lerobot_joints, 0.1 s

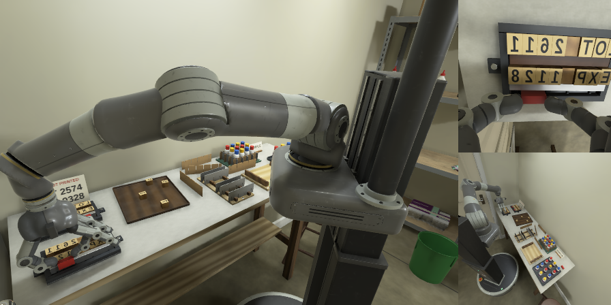R joints -53 74 -54 72 35 78 103, 659 259 42, -6 -6 -100, -63 -77 8, 28, tips 0 -28 158, 30 116 164, 0 23 160, -30 116 164. Torso joints 860. Base. Camera 186 667 571, 15 -91 -39, -98 -18 6
{"j1.pos": -53.0, "j2.pos": 74.4, "j3.pos": -54.2, "j4.pos": 71.7, "j5.pos": 34.6, "j6.pos": 78.0, "j7.pos": 102.8, "grip.pos": 18, "thumb_x.pos": 0.0, "thumb_y.pos": -28.0, "thumb_z.pos": 157.9, "index_x.pos": 30.3, "index_y.pos": 115.7, "index_z.pos": 164.4, "middle_x.pos": 0.0, "middle_y.pos": 23.3, "middle_z.pos": 160.4, "ring_x.pos": -30.3, "ring_y.pos": 115.6, "ring_z.pos": 163.8, "t1.pos": 860.5, "forward.pos": 0.0, "left.pos": 0.0, "turn_left.pos": 0.0}

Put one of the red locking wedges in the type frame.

{"j1.pos": -52.1, "j2.pos": 76.5, "j3.pos": -54.6, "j4.pos": 67.5, "j5.pos": 31.4, "j6.pos": 81.7, "j7.pos": 104.2, "grip.pos": 16, "thumb_x.pos": 0.0, "thumb_y.pos": -26.7, "thumb_z.pos": 158.0, "index_x.pos": 30.3, "index_y.pos": 115.6, "index_z.pos": 164.5, "middle_x.pos": 0.0, "middle_y.pos": 21.0, "middle_z.pos": 159.5, "ring_x.pos": -30.3, "ring_y.pos": 115.7, "ring_z.pos": 163.7, "t1.pos": 860.4, "forward.pos": 0.2, "left.pos": 0.0, "turn_left.pos": 0.0}
